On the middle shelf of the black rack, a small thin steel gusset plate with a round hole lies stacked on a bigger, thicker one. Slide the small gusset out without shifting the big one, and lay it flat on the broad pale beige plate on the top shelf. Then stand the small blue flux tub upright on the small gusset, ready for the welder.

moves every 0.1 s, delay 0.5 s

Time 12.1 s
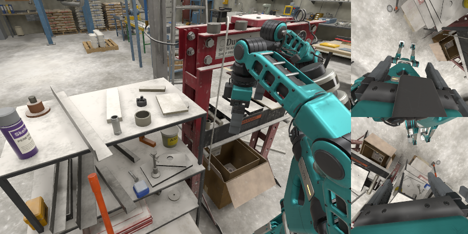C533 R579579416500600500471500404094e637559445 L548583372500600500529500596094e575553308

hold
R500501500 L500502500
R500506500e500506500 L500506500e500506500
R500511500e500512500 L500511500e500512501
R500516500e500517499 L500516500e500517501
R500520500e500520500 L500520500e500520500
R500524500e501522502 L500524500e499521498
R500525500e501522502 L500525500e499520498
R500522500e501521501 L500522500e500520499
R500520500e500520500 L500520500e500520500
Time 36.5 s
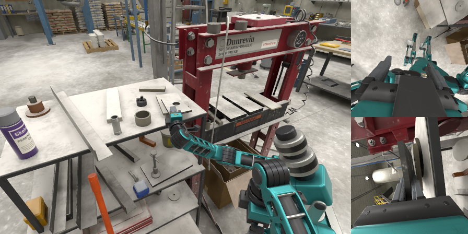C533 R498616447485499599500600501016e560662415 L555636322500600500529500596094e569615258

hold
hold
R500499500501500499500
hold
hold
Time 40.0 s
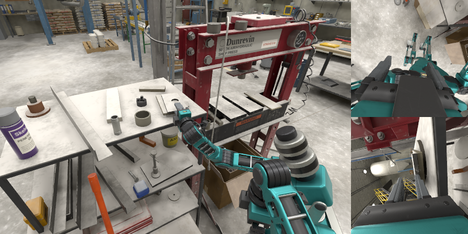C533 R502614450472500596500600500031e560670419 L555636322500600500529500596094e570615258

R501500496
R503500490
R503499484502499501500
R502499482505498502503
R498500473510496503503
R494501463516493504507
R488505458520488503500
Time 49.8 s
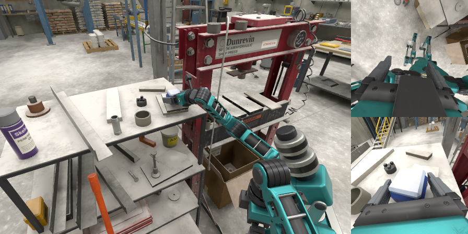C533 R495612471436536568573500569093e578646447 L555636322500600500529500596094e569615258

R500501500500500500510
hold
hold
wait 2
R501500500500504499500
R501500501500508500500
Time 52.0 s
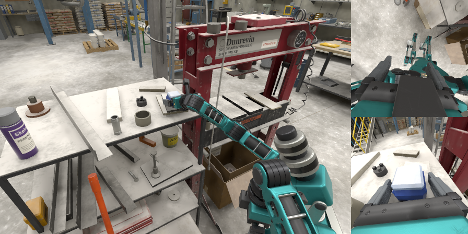C533 R498613468456536582588500547094e574643440 L555636322500600500529500596094e569615258

R516487469
R514490470e504486492
R512495474e516475499
R511498479e521472501
R510500486e517479500
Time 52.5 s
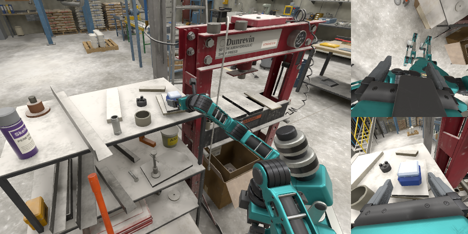C533 R505607454456536582588500547094e575639436 L555636322500600500529500596094e569615258

R505501491e510487499
Re504494499
hold
hold
R501500500
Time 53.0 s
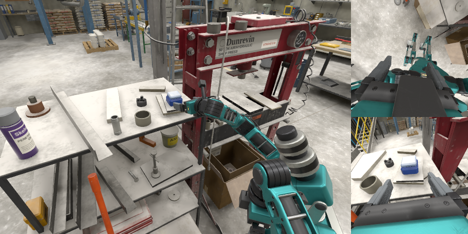C533 R512604441456535583588500547094e582628435 L555636322500600500529500596094e569615258

hold
R500500500
hold
hold
hold
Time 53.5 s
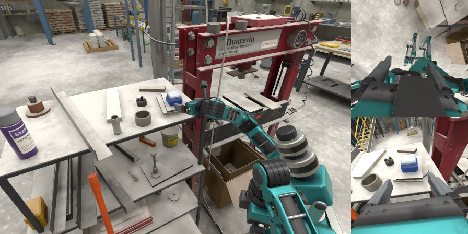C533 R513604440456536582588500547094e583626434 L555636322500600500529500596094e569615258

hold
hold
hold
hold
hold
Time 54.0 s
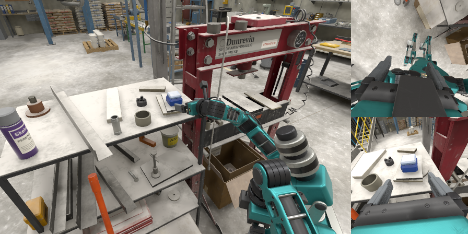C533 R513604440456536582588500547094e583626434 L555636322500600500529500596094e569615258

hold
hold
hold
hold
hold
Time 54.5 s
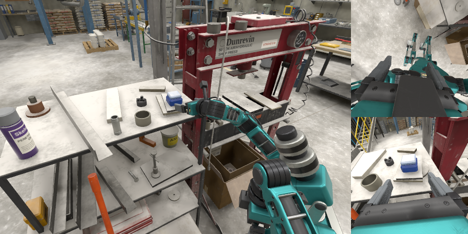C533 R513604440456536582588500547094e583626434 L555636322500600500529500596094e569615258

done
